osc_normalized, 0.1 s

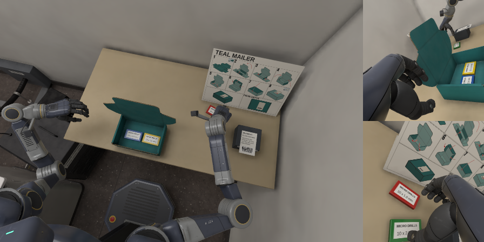R 615 -351 961, 2 0 -100, 97 -26 1, 73, tips 15 3 124, 21 90 125, 4 91 125, -13 91 122, -27 90 109. L 450 242 1042, 12 -51 -85, -51 71 -49, 35, tips 15 -21 124, 21 -72 125, 4 -72 125, -13 -73 122, -27 -75 109. Base. Camera 263 -257 1883, 31 7 -95, 23 -97 0

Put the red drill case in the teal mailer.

[0.124, 0.004, -0.046, 0.006, 0.000, -0.022, -0.53, 0.000, 0.000, 0.000, 0.000, 0.000, 0.000, 0.000, 0.000, 0.000, 0.000, 0.000, 0.000, 0.000, 0.000, 0.000, 0.000, 0.000, 0.000, 0.000, 0.000, 0.000, 0.26, 0.000, 0.000, 0.000, 0.000, 0.000, 0.000, 0.000, 0.000, 0.000, 0.000, 0.000, 0.000, 0.000, 0.000, 0.000, 0.000, 0.000, 0.000]
